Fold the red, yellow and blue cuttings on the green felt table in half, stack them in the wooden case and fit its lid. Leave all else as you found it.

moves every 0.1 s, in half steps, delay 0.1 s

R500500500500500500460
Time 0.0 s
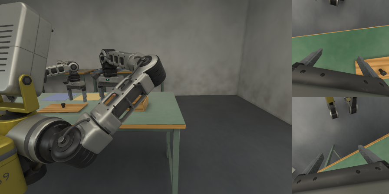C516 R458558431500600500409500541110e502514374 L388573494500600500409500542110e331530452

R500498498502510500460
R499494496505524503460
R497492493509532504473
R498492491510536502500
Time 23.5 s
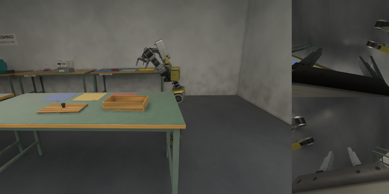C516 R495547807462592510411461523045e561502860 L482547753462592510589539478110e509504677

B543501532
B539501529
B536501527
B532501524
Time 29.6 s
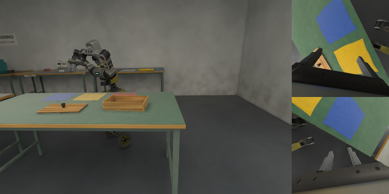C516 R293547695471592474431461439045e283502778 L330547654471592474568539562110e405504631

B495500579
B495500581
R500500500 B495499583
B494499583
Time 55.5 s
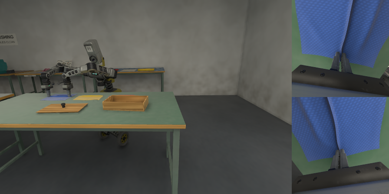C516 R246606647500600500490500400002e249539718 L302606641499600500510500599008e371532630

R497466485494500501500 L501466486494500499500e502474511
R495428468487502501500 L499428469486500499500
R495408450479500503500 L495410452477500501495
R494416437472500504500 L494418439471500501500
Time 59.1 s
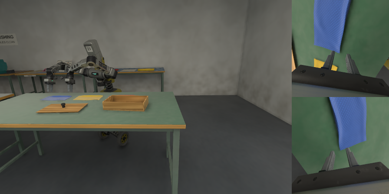C516 R247591653497596473490472404035e244535740 L303592648497596473510528596035e369518640

R531434483515506497500 L526434467513508497500
R550450471511512498500 L541452446509514498500
R564466462506518499500 L553466432506516499500e572496466
R572474457504520499500 L561476426504518499500e576500466
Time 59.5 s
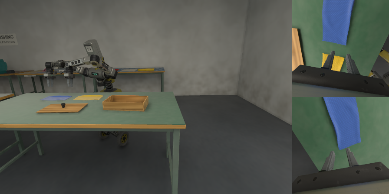C516 R255578649497598482483482403035e248528732 L309579639497598482517519597035e379515636

R573476460504518499500 L561476426505520497500e573506470
R573476460502518499500 L561476424505518497500
R573476460502518499500e545470447 L561476424502518499500
R573476460504520499500 L561478426502518499500
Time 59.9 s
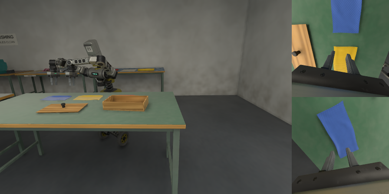C516 R270573640496599485470485406035e256522720 L322573623496599486530515594035e395516629

R573476460504520499500 L561476426502518499500
R573478460503518497500 L561476424502520499500
R573476460503518497500 L561476424505520497500
R573476460502518499500 L561476426505518497500
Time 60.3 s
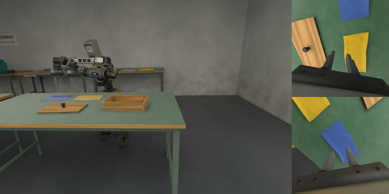C516 R286568631495599489456488411035e267518708 L336568607494599488544513589035e408520625

R571476459504518499500 L561476426502518499500e533508498
R557482468502514499500 L549482442500516498500
R528492484 L523490473
R505498497500502500500 L503498495
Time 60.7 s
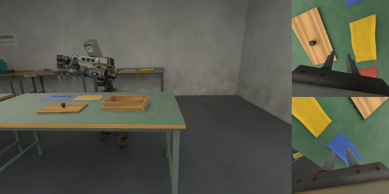C516 R300564624495600492446490416035e281517697 L347564593495600492554510583035e416522624

L498500501500500500500
L500500500
hold
B497500497
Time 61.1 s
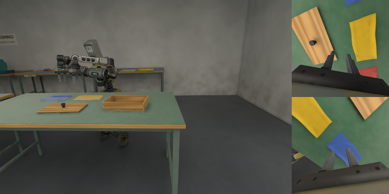C516 R300564624495600492446490416035e281517697 L347564593495600492554510583035e416522624

B489500486
B477501470
R499498504 L497498503 B465501455
R499498504 B456502444
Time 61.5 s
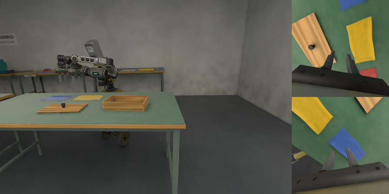C516 R297564633494600493441491420035e282517704 L342564600494600492559510580035e414522626

B450503435
R500500502 B446504429
L500500500 B445504428
B447503430
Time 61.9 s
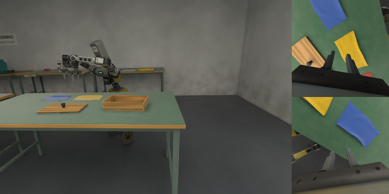C516 R292564667493600494426490433035e291517737 L330564625493600493574510567035e406522636

L500500500 B452503436
B459502446
B469502458
B480501472
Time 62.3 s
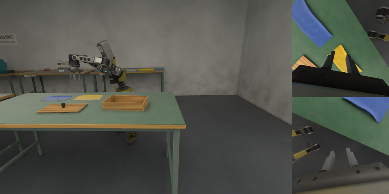C516 R295563697492600495416490447035e307517769 L324564650492599495585510553035e400522647

R499502496 L501502496 B491500488
R501502496 B493500505
B487500522
R504498499 L504498499 B475499538
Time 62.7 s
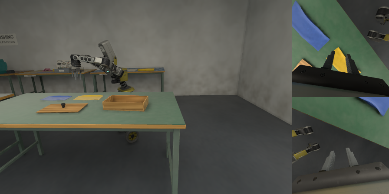C516 R297564702492600495414491449035e312517776 L326564653492600495586510551035e400522650

R504496499 L506498499 B464498552
R502498499 L504498499 B457497562
R502500499 B453497568
B452497569
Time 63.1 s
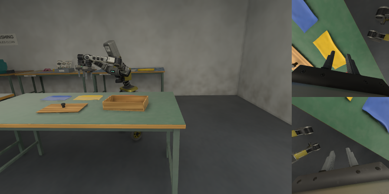C516 R322564694493600494424491436035e324517770 L359564651492600494576510564035e429523659

B454497567
B458498561
B466498550
B475499536
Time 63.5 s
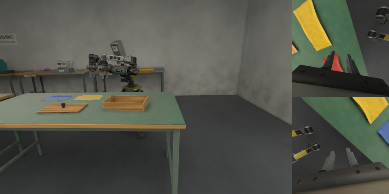C516 R354564691494600493438490422035e341517765 L397564656493599492563510577035e466523677

B486500521
R496500499 L496502499 B498500510
R496500501 L496502499 B508500512
B516500525
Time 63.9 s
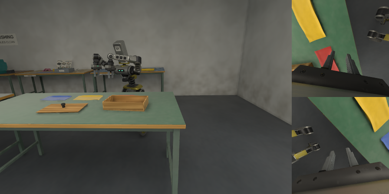C516 R362563690494600492442490419035e347517764 L408564658494599492558510581035e478523686

R502502499 B523501541
L504500499 B530502554
R503502497 B536502563
B540502570
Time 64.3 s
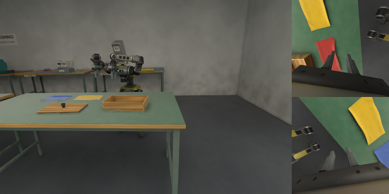C516 R370564672495600491453490412035e345517747 L420564646495599491547510588035e485523683

L500502498 B541503573
B541503574
L502500500 B540503571
B537502564
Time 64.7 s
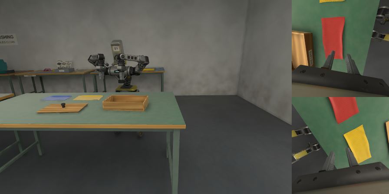C516 R390564645497600491474490404035e349517713 L444564631497599490527510596035e499523681

B531502555
B524501544
B517501531
R498500501 L498498500 B509500516
